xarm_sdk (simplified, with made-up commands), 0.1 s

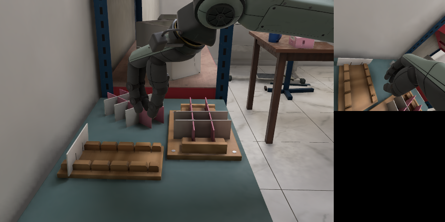R 662 11 917, 9 -9 -99, 71 -70 12, 10, tips 19 41 149, 30 71 151, 8 71 150, -13 48 79. Base. Camera 573 565 1147, 8 -92 -39, -100 -9 0
arm.set_servo_cartesian([661.7, 11.5, 916.8, 173.0, 0.1, 45.4])
arm.set_gripper_position(77)
arm.move_thumb(19.4, 41.5, 149.0)
arm.move_index(30.4, 71.2, 150.5)
arm.move_middle(8.5, 70.9, 149.6)
arm.move_ring(-13.5, 48.0, 79.5)
base.move(0.0, 0.0, 0.0)

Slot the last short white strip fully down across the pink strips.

arm.set_servo_cartesian([686.5, 25.6, 916.6, 172.6, -0.4, 54.9])
arm.set_gripper_position(80)
arm.move_thumb(19.6, 41.6, 149.0)
arm.move_middle(8.5, 70.8, 149.6)
arm.move_ring(-13.5, 48.0, 79.6)
base.move(0.1, 0.0, 0.0)
